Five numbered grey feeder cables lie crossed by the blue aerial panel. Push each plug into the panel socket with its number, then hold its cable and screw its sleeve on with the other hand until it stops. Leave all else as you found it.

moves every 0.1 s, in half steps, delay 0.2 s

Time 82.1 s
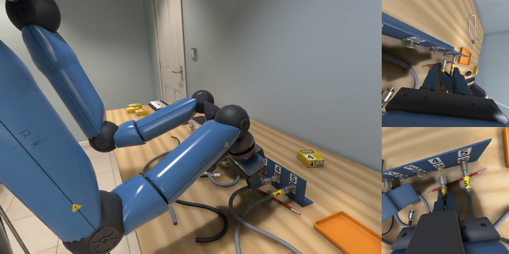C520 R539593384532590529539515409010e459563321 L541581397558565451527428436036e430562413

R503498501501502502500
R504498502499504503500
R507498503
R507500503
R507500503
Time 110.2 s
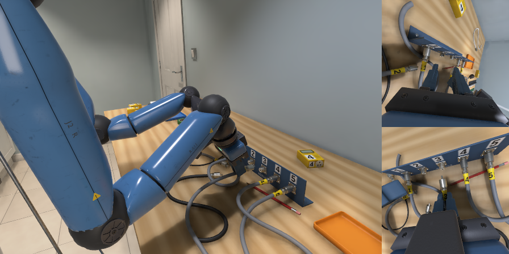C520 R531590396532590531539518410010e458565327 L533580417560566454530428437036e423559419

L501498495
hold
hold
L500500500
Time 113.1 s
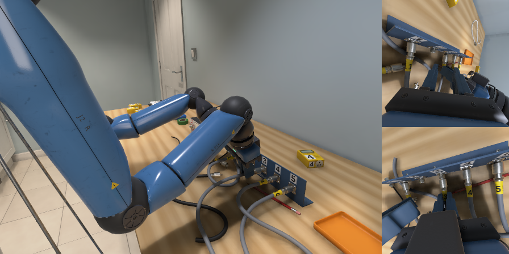C520 R538593399522593531538521410010e467563333 L534580411558565452527428436036e425558418

hold
hold
R505498501502500496512
R500498500 L504504500498500501489
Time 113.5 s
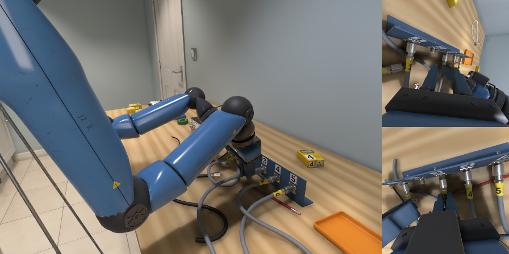C520 R538593399522593530538521410010e467563333 L535580411558565452527428436036e425558418

L514512492499506505500
L526522485500510512500
R499500498 L535532477502512515500
R497500499502500499500 L539538472500514516500
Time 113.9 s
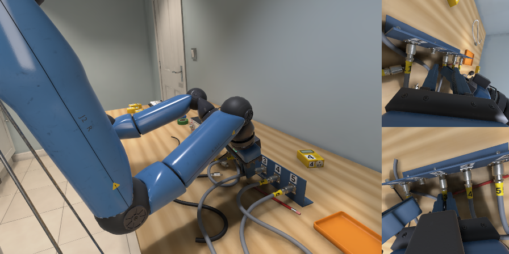C520 R538593399523592531538521410018e466563333 L536582410556566450527428436028e427557419

R498502501512504493500 L531534474497510511500
R499504503523510484500 L523528479498504504500
R497502502530514477500 L515524482497502499500
R496500500537514473500 L511518484496500498500
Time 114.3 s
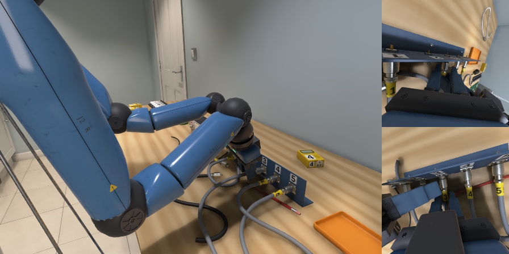C520 R538593400526590534538523410022e464564331 L544590405544571445529431434025e440549419

R496500500540516474500 L505512490
R497500499540516474500
R497500499535512477500
R497500499526510482487
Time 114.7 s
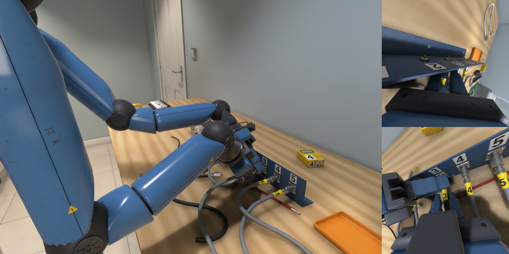C520 R537594400546572552534540415022e450566319 L547594401544570443528429435025e443547419

R499500498514506489500
hold
R500500500
hold
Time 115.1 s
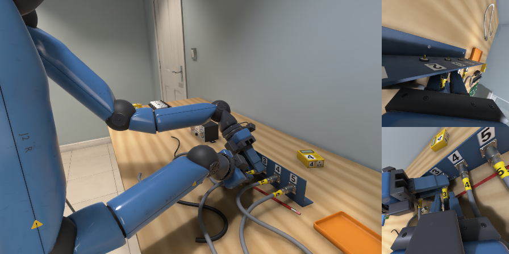C520 R537594400559554560534551421022e442566312 L547594401544570443528429435025e443547419

hold
hold
hold
R503500501
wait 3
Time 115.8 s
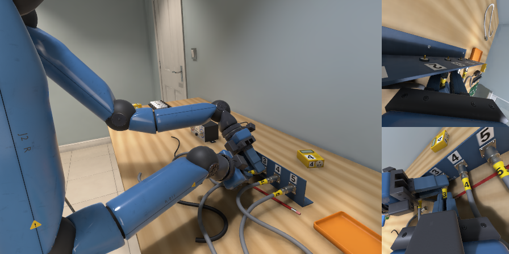C520 R537594400559554560534551421011e442566312 L547594401544570443528429435025e443547419

hold
L503500501
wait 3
L497498499
L495498499498502501488
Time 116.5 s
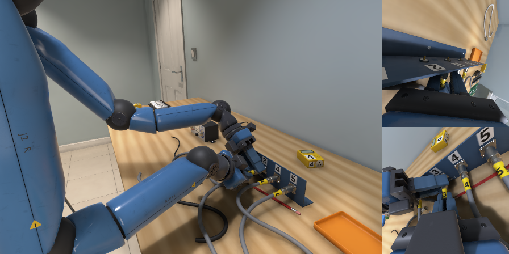C520 R537594400559554560534551421011e442566312 L547594401544570443528429435025e443547419

L497500499
hold
hold
L503500501505500501500
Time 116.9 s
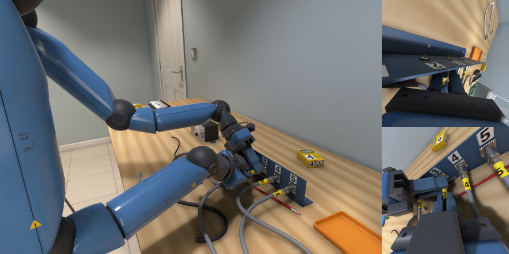C520 R537594400559554560534551421011e442566312 L546594401543569442528429435018e443547419

L505502501532500514500
L508502505559500525500
L506504506571500529500
L503502505568500527510
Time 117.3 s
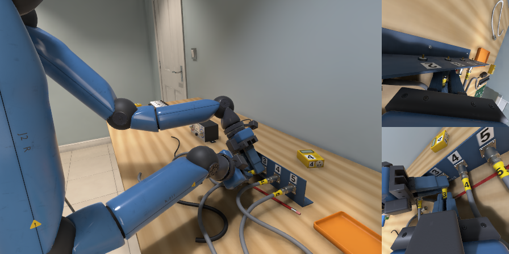C520 R537594399559554560534551421011e442566312 L547594402538581455532443424018e445546417

L505500504542500515506
L505500504514500503500
hold
L504500502
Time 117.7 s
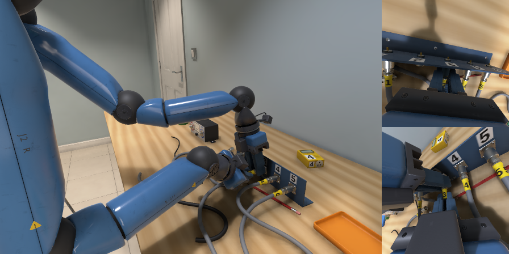C520 R537594399559554560534552421011e442566313 L546594402522597492539484409018e453539408

hold
hold
L494496506
L490498511
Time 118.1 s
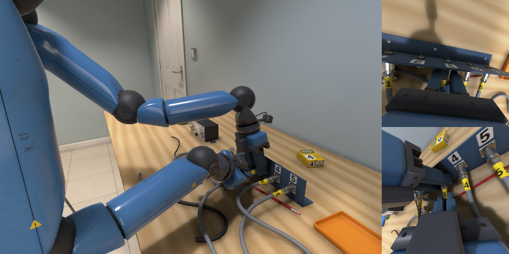C520 R537594399559554560534551421011e442566312 L547594403523597492538483409024e454539408

L496516505
L499534498
R501500502 L503528489
L508508481
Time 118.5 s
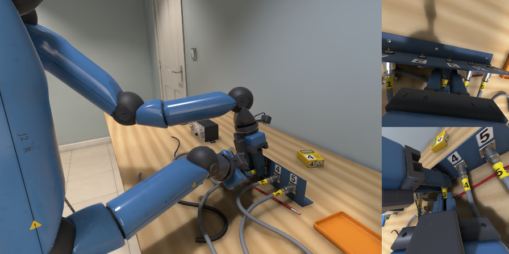C520 R537594399559554560534552421011e442566312 L547596403524597491538482409025e453540408

L506478487
L500462500
L496470512
L492494519
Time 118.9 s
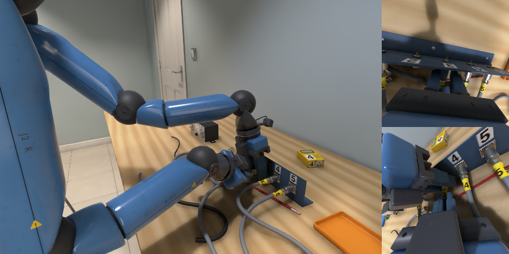C520 R537594399559554560534551421011e442566312 L547596401523597492539483409025e454539407

L494522513
L500536500
L504528488
L508506481
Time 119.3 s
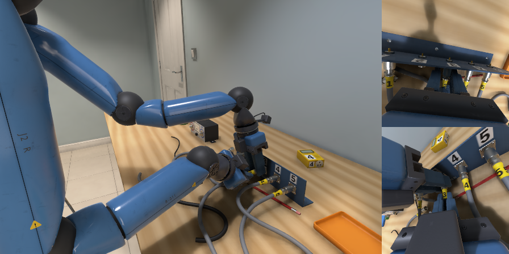C520 R537594399559554560534552421011e442566313 L546596403524597491538482409025e453540408

L505478490
L500462500
L496472512
L492492519
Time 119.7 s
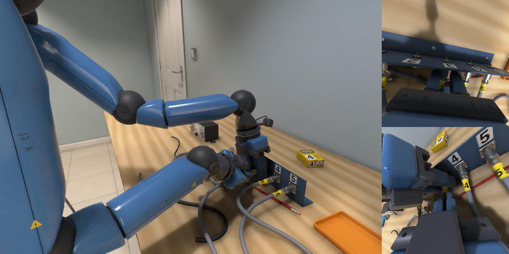C520 R537593399559554560534551421011e442566312 L547596401523597492538483409025e454539407

L494520513
L500536500
L504530488
L508508481
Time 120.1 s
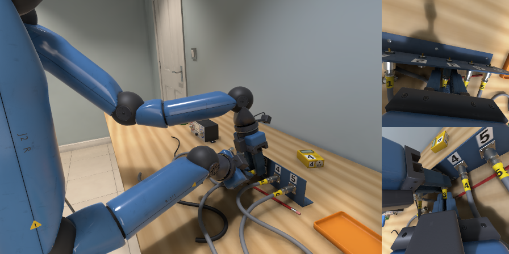C520 R537593399559554560534552421011e442566313 L546596403524597491538482409025e453540408

L505478490
L500462500
L496470512
L492492519
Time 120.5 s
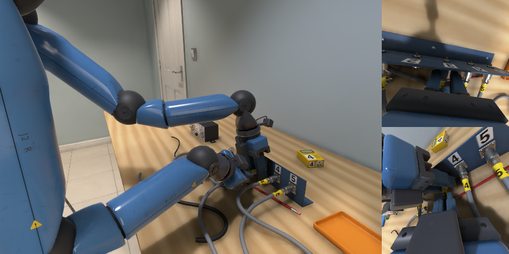C520 R537593399559554560534551421011e442566312 L547596401523597492538483409025e454539407

L494520513
L500536500
L505530490
L509508483
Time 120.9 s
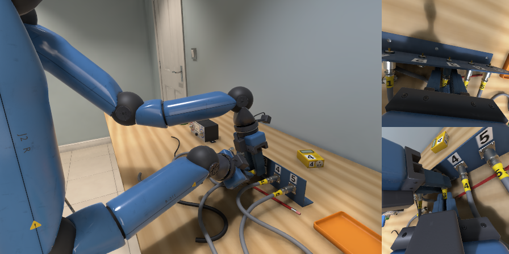C520 R538593399559553560534552421011e442566313 L546596403524597491538482409025e453540408

L504478488
L500462500
L496472512
L492492519
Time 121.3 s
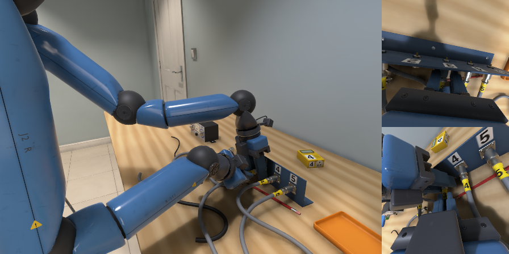C520 R537593399559554560534551421011e442566312 L547596401523597492538483409025e454539407

L494520513
L500536500
L504528488
L508506481
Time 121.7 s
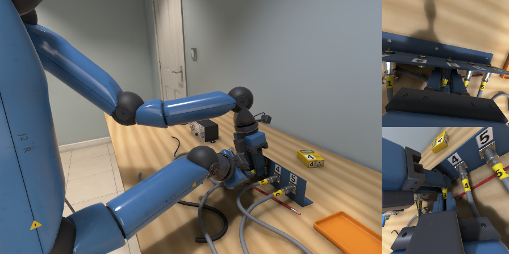C520 R538593399559553560534552421011e442566313 L546596403524597491538483409025e453540408

L505478490
L501462502
L496472512
L492492519
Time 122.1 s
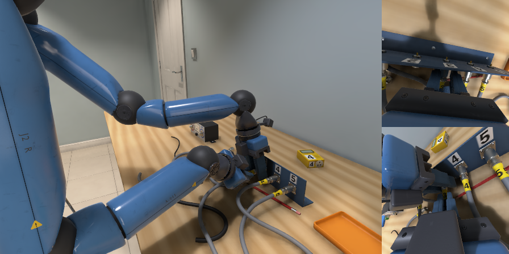C520 R538593399559554560534551421011e442566312 L547596401523597492538483409025e454539407

L494520513
L500534500
L504528488
L508508481
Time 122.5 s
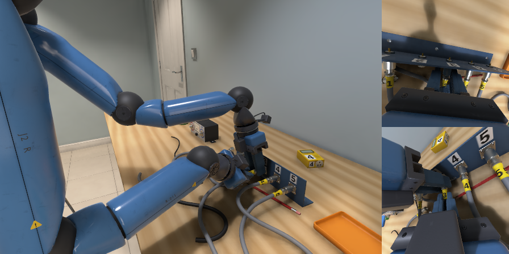C520 R538593399559553560534552421011e442566313 L546596403524597491538482409025e453540408

L505480490
L500462500
L499470505
L496486509
